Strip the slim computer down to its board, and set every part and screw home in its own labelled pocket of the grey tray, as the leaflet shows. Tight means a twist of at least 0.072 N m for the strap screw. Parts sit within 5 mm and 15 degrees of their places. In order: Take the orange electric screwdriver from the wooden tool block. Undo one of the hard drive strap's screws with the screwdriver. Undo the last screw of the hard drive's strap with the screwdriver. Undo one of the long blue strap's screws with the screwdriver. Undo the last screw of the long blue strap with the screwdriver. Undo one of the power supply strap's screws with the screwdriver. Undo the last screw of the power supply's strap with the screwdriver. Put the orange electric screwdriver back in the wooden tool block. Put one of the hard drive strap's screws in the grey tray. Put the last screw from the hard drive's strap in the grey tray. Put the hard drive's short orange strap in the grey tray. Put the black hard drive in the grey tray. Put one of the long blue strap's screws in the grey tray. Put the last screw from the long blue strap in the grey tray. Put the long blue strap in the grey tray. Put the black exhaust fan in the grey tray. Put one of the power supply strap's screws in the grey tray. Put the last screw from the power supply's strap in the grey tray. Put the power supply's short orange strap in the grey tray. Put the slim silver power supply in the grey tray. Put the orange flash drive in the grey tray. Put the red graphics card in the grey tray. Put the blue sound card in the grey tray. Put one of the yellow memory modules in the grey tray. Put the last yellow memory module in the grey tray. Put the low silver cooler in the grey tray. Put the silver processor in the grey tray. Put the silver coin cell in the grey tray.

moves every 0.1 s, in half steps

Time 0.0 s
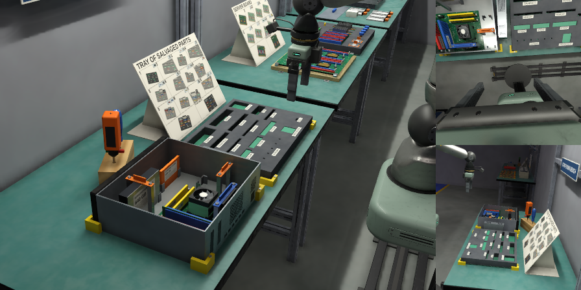C529 R555621542500600500540500592110e643543536

hold
R478508501502498504500
R445518504504496509462
R415528506506492515500
R401532508508490523500
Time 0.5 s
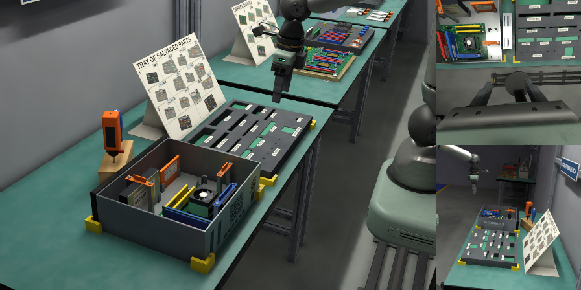C529 R542626543492600503536500593072e635543536

R392534508509488526500
R389534507510486528500
R389534507508486529500
R389532507509488531500
R390534509507488532500
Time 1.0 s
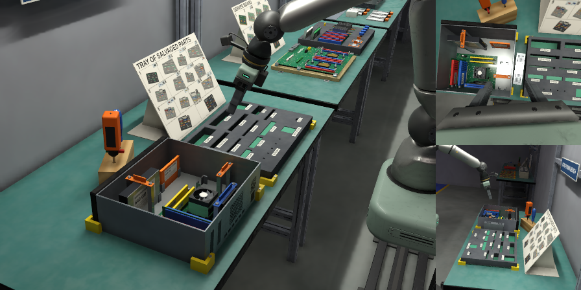C529 R511635545466593509524500597072e617546537

R389534507506486530500
R389532507506486530500
R391530504505488531500
R391530506505488531500
R391532506505486531500
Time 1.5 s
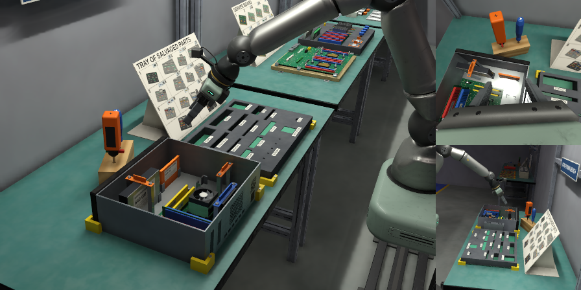C529 R481644547441580507512500599072e598554539

R391532506503486531500
R391530506503488531500
R391530506502488530500
R392530503500490526500
R405528507501494517500
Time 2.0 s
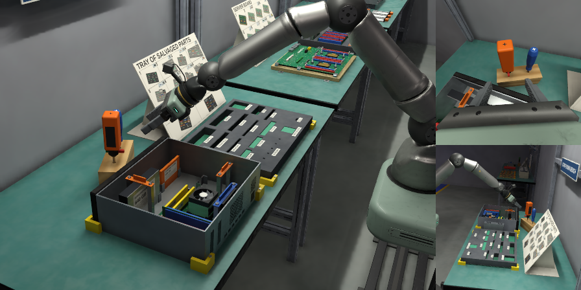C529 R452653548423563501502500600072e578569545

R423526503
R451516502
R479506502
hold
hold
R497502499
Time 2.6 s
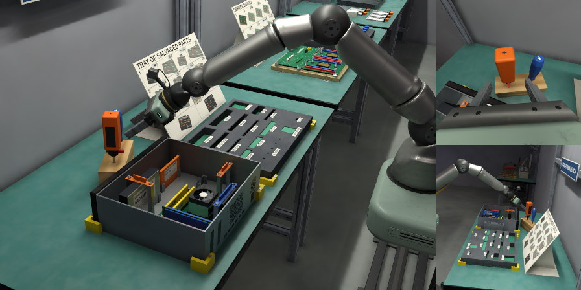C529 R443656549422562501501500600072e570578547

R484510498499498503500
R471520498499494503500
R465526500
R465526500500496500500
R463528496
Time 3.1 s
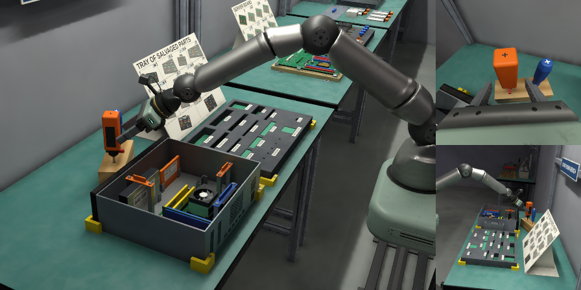C529 R436661548421561498497500600072e564587550

R463530501
R464528498
R469524498
R482514499
hold
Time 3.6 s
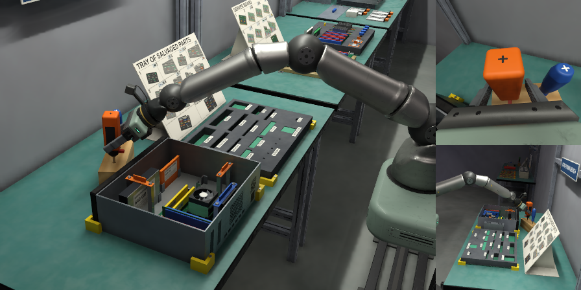C529 R427668548421561498497500600072e558598550

R500498500
R500500500500500500460
R500500500500500500460
R500500500500500500460
R500500500500500500490
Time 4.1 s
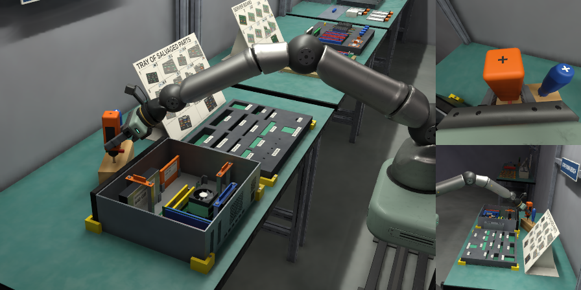C529 R427668548421561498497500600042e558598550

R500500500500500500490
R500500500500500500490
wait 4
R500474500
R500448500
R500430500
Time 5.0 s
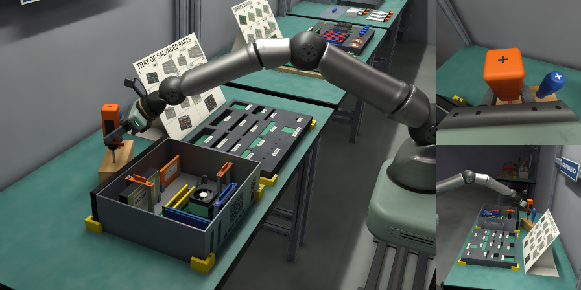C529 R427661548421561498497500600042e559596550

R500432500
R500436500
R503446501
R501468502
R500488500
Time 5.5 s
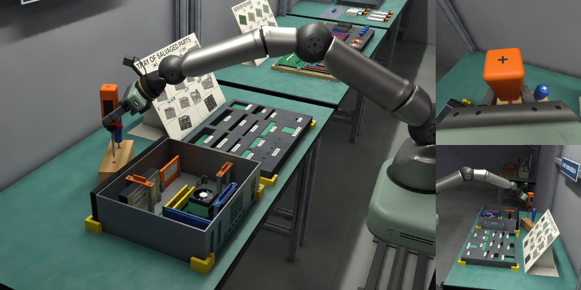C529 R427648548421561498497500600042e562591550

hold
hold
R501498487500512500500
R502496471500522500500
R504492459500528500500
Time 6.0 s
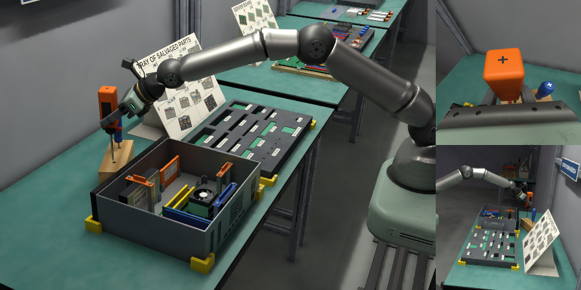C529 R428648544421562506508500600042e561589542

R504490463500534500500
R503490466502534499500
R503494466503530501500
R503498472501524502500
R503506477500520500500
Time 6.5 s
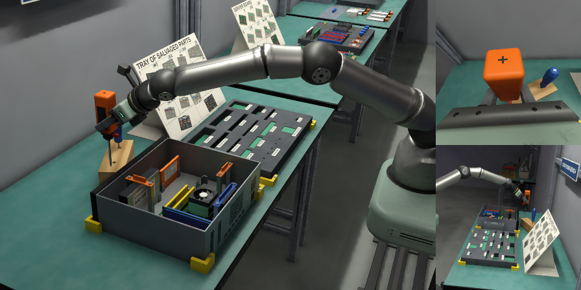C529 R428647535426562527534500594042e561593519

R503516477500516500500
R503532477500512500500
R501556482500508500500
R500576491
R501578497
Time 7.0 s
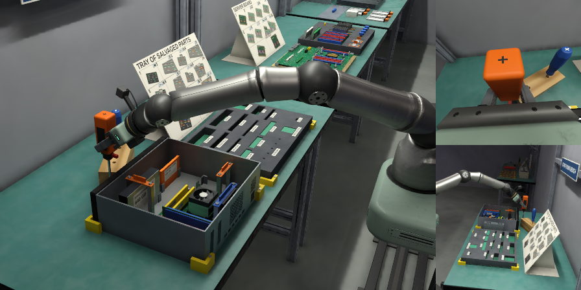C529 R429662531429562533542500591042e559602511

R502560499
R502532499
R502510499
hold
hold
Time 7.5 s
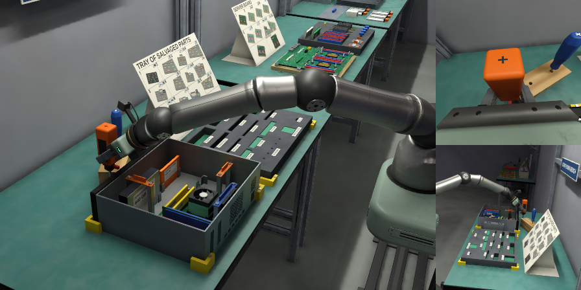C529 R429668531429562532542500591042e557606509

R507498497
R517496493503500501500
R520496491
R518496490
R511498495
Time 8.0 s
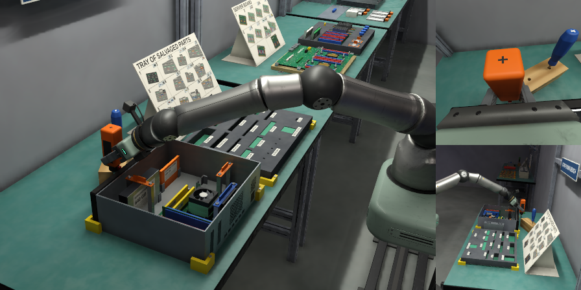C529 R433668529428561533542500591042e560603505

hold
hold
hold
R502474499
R502448499
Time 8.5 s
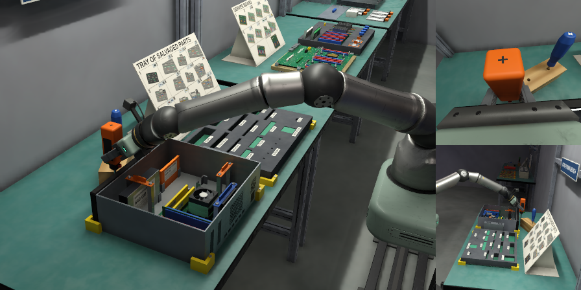C529 R433664529428561533542499591042e561601505

R502424499
R499412498
R503408497
R509412492500498500500
R519428483500494500500
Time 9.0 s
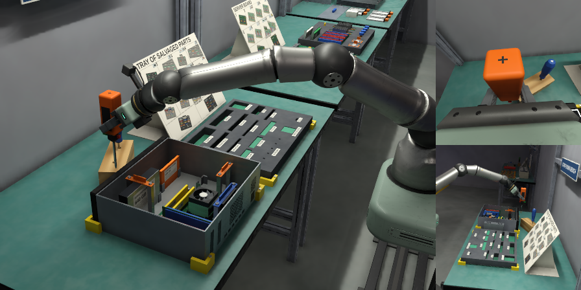C529 R434641528428562532540499592042e565591509

R527444473500490500500
R541462458500484500500
R548476451500480500500
R544490457500484500500
R532508469498490501500
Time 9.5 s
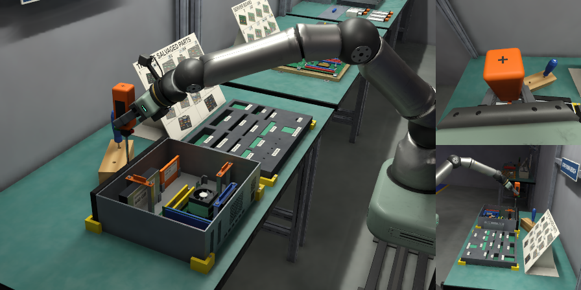C529 R445635517424561521527500596042e576576507

R517524484
R508530494500498500500
R502520499
hold
hold
hold
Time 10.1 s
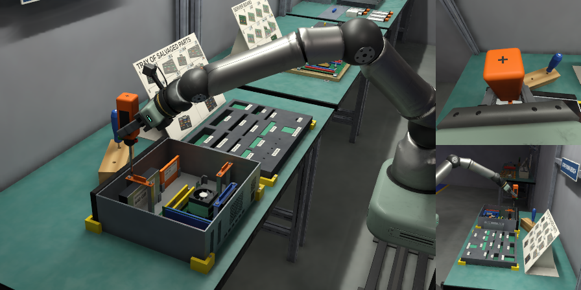C529 R447640515424561520525500597042e578576505

R496502500
R491506500
R493508499
R496508500500500500500
R497510499
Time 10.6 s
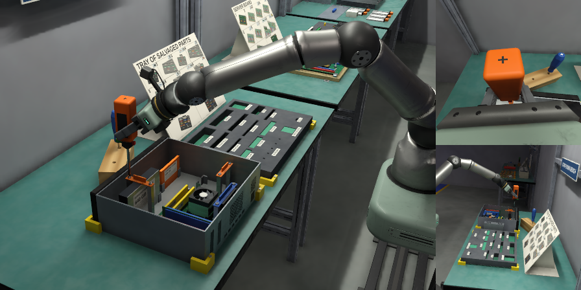C529 R445642515424562520525500597042e576578505

R500514500
hold
hold
hold
hold
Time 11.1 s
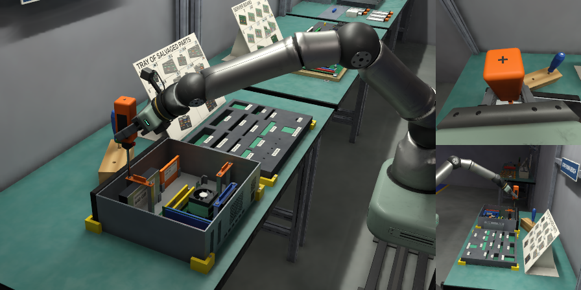C529 R445642515423561520525500597042e576578505

R499512498
hold
hold
hold
hold
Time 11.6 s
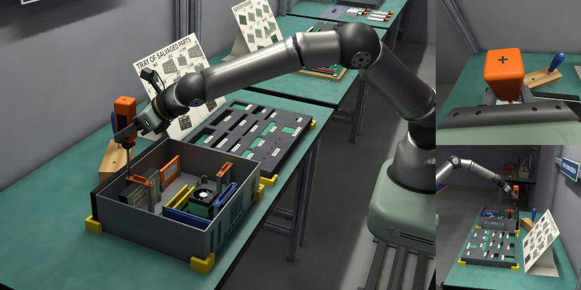C529 R445642515423561520525500597042e576578505

hold
hold
hold
hold
hold
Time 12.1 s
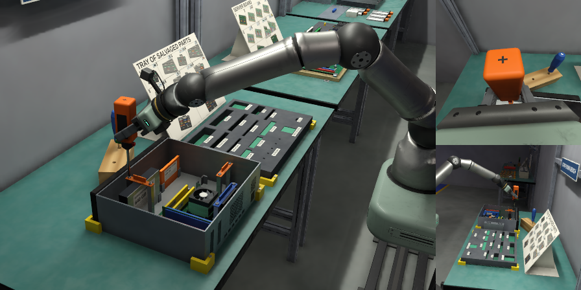C529 R445642515423561520525500597042e576578505

hold
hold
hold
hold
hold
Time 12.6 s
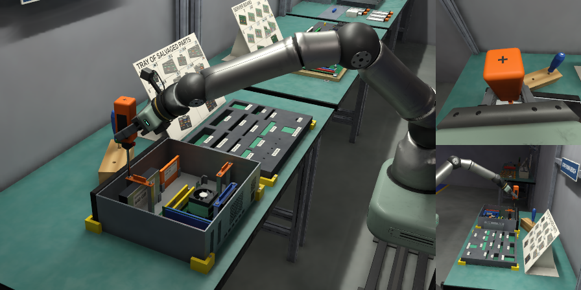C529 R445642515423561520525500597042e576578505

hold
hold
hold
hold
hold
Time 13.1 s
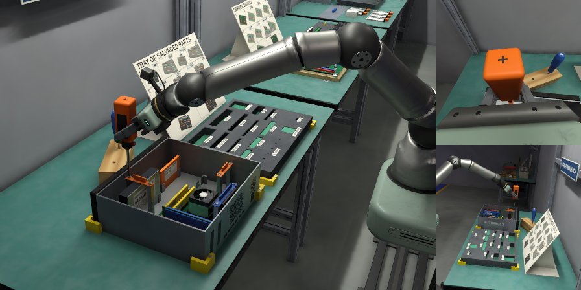C529 R445642515423561520525500597042e576578505

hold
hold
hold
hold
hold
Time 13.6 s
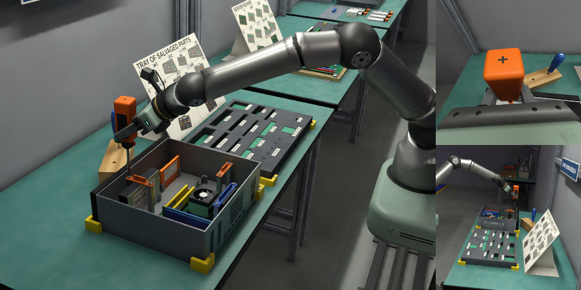C529 R445642515423561520525500597042e576578505

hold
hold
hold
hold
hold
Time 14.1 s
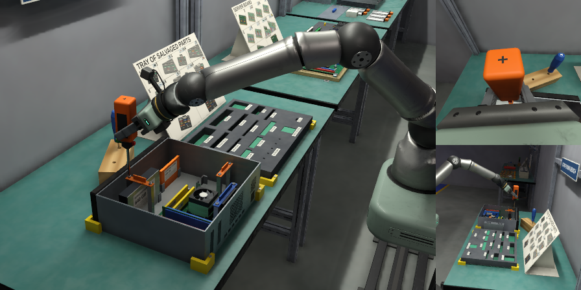C529 R445641515423561520525500597042e576578505

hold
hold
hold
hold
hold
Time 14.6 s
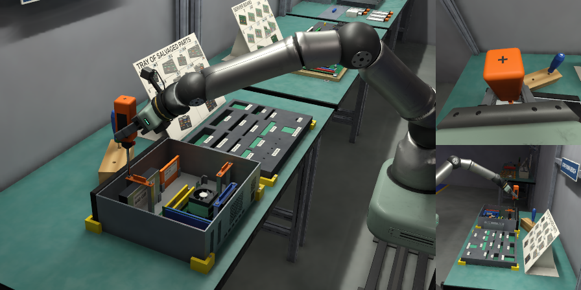C529 R445641515423561520525500597042e576578505

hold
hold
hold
R500496500
R502476499
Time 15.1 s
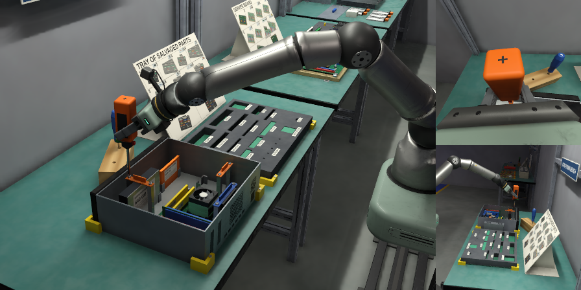C529 R445641515423561520525500597042e576578505

R508460494
R524460490
R546478480
R562488473
R560500472
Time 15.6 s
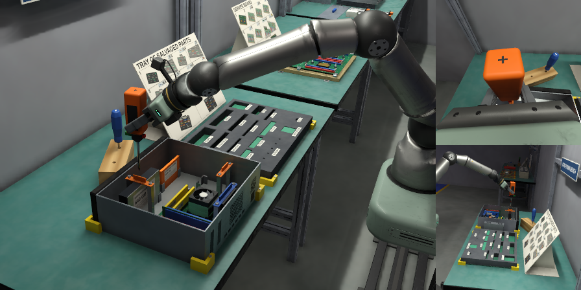C529 R454634511424561520525500597042e585570503

R548512479
R528524488
R513528494
R502520499
R500506500
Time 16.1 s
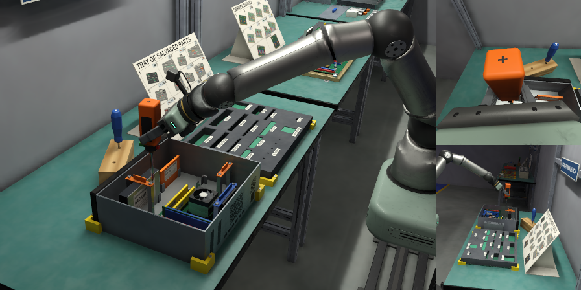C529 R461640508424562520525500597042e590569497

hold
hold
R496502502
R494506502
R494510502
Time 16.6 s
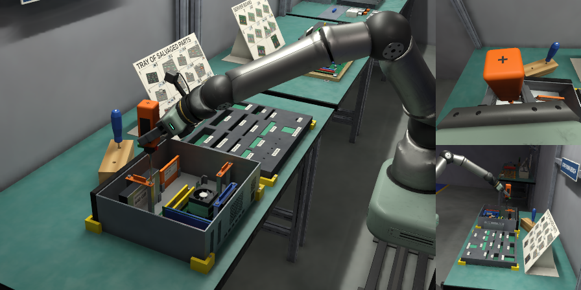C529 R460641508424562520525500597042e589570498

R496510502
R498512501
R500514500
R502512499
hold
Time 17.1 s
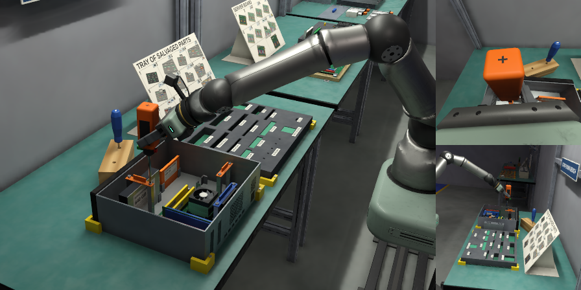C529 R460642509423561520525500597042e588571496

hold
hold
hold
hold
hold
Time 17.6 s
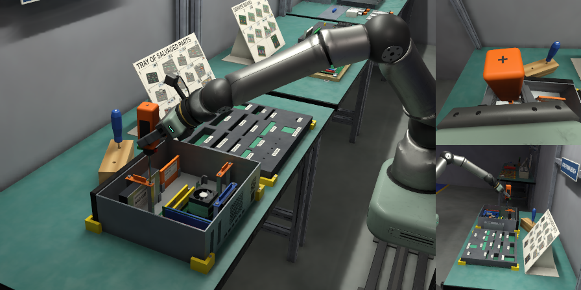C529 R460642509423561520525500597042e588571496

hold
hold
hold
hold
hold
